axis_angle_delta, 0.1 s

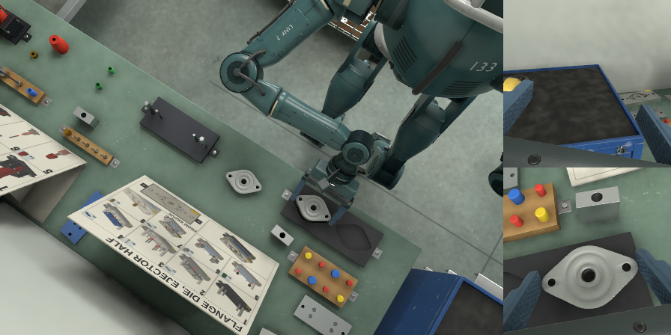R 461 -39 857, 66 0 -75, -1 -100 -1, 99. L 345 421 1116, 99 -13 -7, -15 -96 -25, 110. Base. Camera 620 -114 1902, -15 -10 -98, -55 84 0

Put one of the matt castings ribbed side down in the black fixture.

right position: 0.0 0.0 -0.1; rotation: -0.93 -0.10 0.36 0.6; gripper: 8.9
left position: 0.0 0.0 0.0
base: 0.0 0.0 0.0
